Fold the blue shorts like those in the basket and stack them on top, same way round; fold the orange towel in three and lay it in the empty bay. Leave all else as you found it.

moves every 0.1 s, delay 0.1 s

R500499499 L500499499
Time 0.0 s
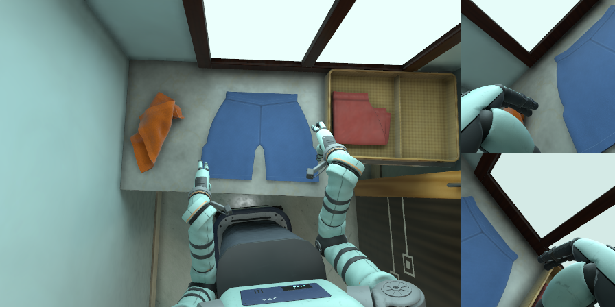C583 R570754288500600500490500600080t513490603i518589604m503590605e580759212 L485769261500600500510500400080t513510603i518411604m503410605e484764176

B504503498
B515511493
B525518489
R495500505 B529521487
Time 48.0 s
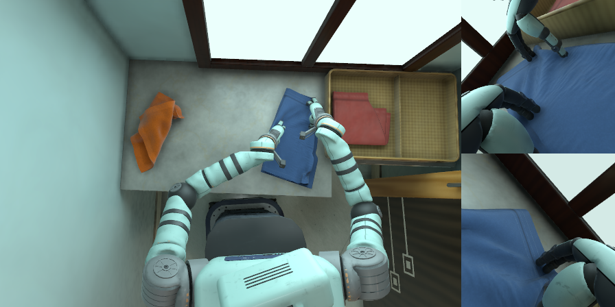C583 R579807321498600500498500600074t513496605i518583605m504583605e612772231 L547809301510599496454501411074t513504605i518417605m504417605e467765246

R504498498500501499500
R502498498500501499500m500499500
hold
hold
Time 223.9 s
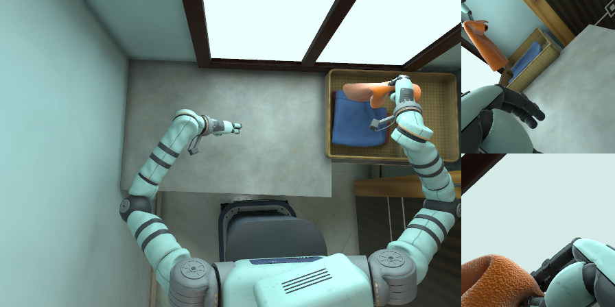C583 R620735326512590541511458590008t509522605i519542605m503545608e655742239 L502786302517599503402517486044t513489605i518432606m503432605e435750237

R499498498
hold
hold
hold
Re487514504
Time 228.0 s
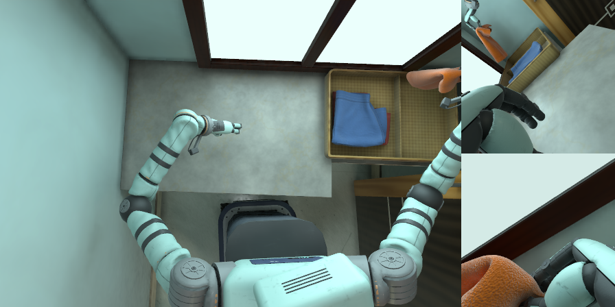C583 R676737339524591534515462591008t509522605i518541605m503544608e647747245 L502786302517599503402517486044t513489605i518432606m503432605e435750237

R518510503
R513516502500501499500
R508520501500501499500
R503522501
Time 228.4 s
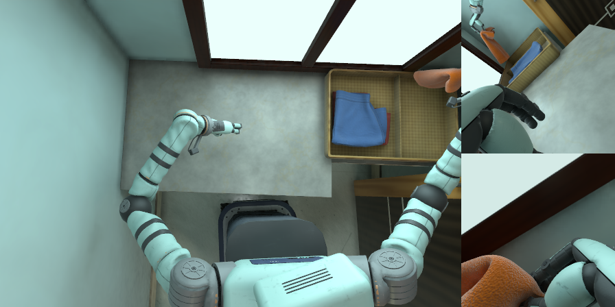C583 R683744341526591533515462591008t509521605i518541605m503544608e648747244 L502786302517599503402517486044t513489605i518432606m503432605e435750237

R500522500500500499500
R499518500
R498512500
R498505499
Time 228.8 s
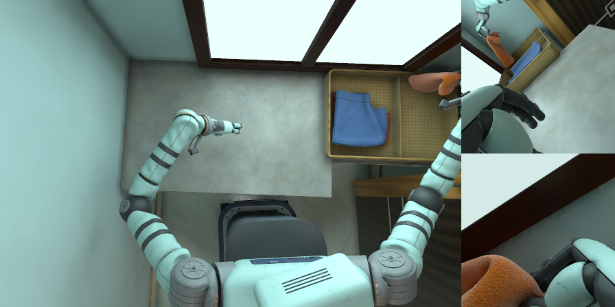C583 R683753341526591533514462592008t509521605i518541605m503544608e647750242 L502786302517599503402517486044t513489605i518432606m503432605e435750237

R499500498
hold
hold
hold
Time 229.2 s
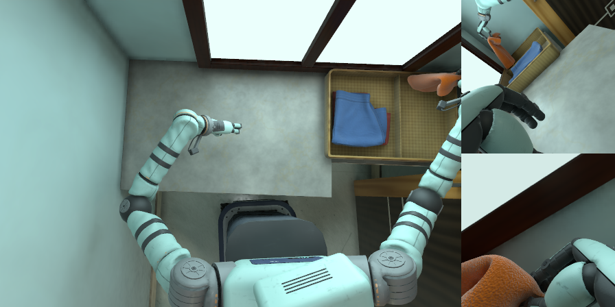C583 R683754341526591533514462592008t509521605i518541605m503544608e647750242 L502786302517599503402517486044t513489605i518432606m503432605e435750237

hold
hold
hold
hold
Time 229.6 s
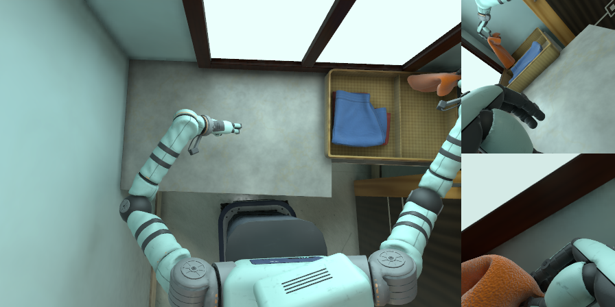C583 R683754341526591533514462592008t509521605i518541605m503544608e647750242 L502786302517599503402517486044t513489605i518432606m503432605e435750237

hold
hold
hold
hold
hold
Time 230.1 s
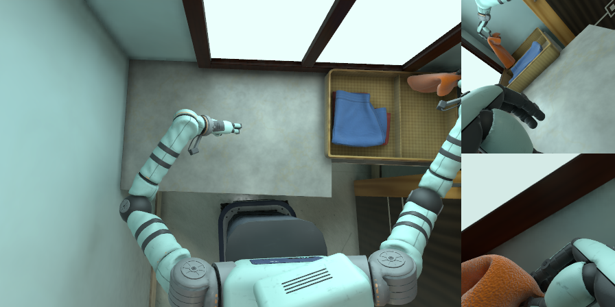C583 R683754341526591533514462592008t509521605i518541605m503544608e647750242 L502786302517599503402517486044t513489605i518432606m503432605e435750237

hold
hold
R499500502
R499502505
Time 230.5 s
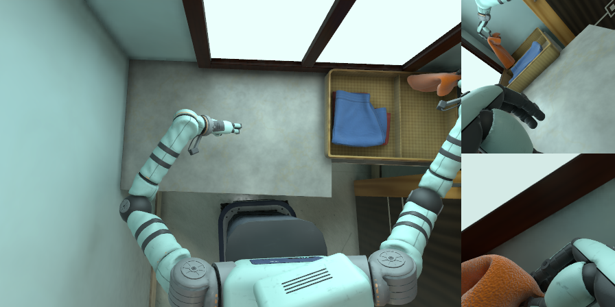C583 R683754341526591533514462592008t509521605i518541605m503544608e647750242 L502786302517599503402517486044t513489605i518432606m503432605e435750237

R499505507
R499508508
R499510507
R499512505
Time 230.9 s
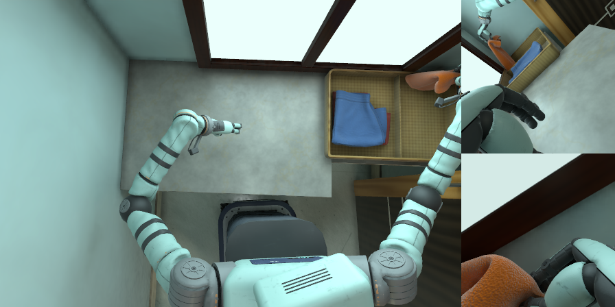C583 R683757345526591533514462592008t509521605i518541605m503544608e645750244 L502786302517599503402517486044t513489605i518432606m503432605e435750237

R499513502
R499513500
R499513497499500500500
R499512494
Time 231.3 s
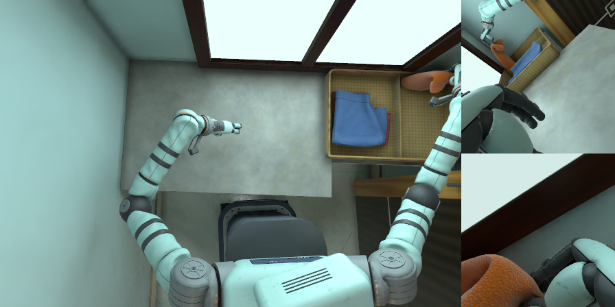C583 R683764346526591533514463592008t509521605i518541605m503544608e644751244 L502786302517599503402517486044t513489605i518432606m503432605e435750237

R498510490499500499500
R498508487499500499500
R498507486
R499507486498500500500
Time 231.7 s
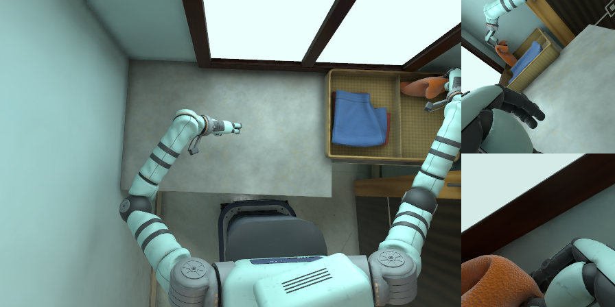C583 R682769342527591531514464592008t509521605i518541605m503544608e644755239 L502786302517599503402517486044t513489605i518432606m503432605e435750237

R499507486
R498508487498500499500
R498508488
R498508488498500499500e496509493
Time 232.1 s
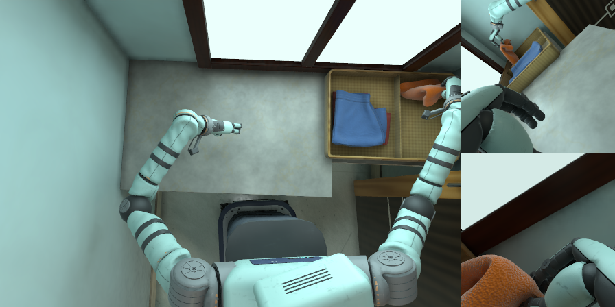C583 R682774337528592528514467593008t509521605i518541605m503544608e645758234 L502786302517599503402517486044t513489605i518432606m503432605e435750237

R498509487
R498509487498501499500m502483490
R498508487498501499500
R498508488498500499500
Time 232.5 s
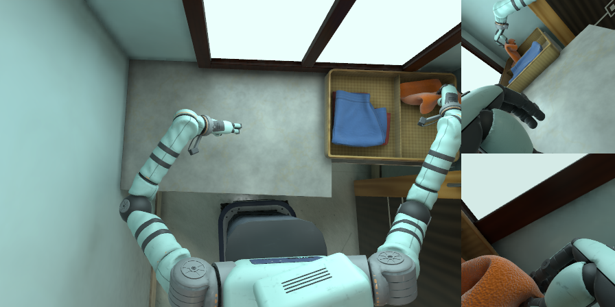C583 R681778331529592526515469594008t509521605i518541605m503544608e643762230 L502786302517599503402517486044t513489605i518432606m503432605e435750237

R498507490
R498504493499500500500
R499501496
hold
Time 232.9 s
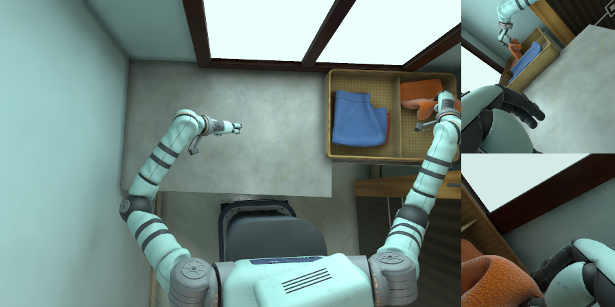C583 R681782328530592524515471595008t509521605i518540605m503544608e643764228 L502786302517599503402517486044t513489605i518432606m503432605e435750237

hold
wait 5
R499500497499500500500
R499503495498500500500
R499505492497500500500
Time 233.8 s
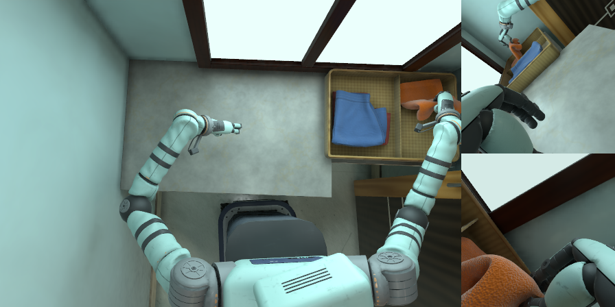C583 R681782327530593523515472595009t509521605i518540605m503544608e643764227 L502786302517599503402517486044t513489605i518432606m503432605e435750237

R498507490497500500500
R498508489496500501500
R499508489496500501500
R499508490496500500500
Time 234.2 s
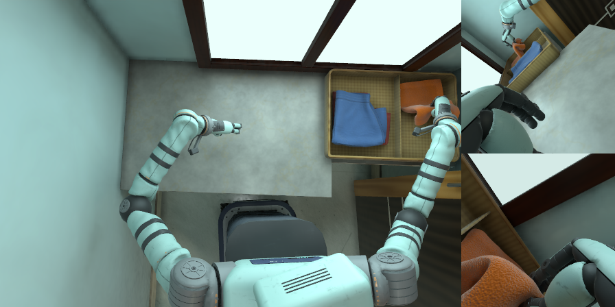C583 R680786323529594518515477596009t509520605i518540605m503544607e643765225 L502786302517599503402517486044t513489605i518432606m503432605e435750237

R498508489495500500500
R498508489495500501500
R499507489495500501500
R499506488496500501500
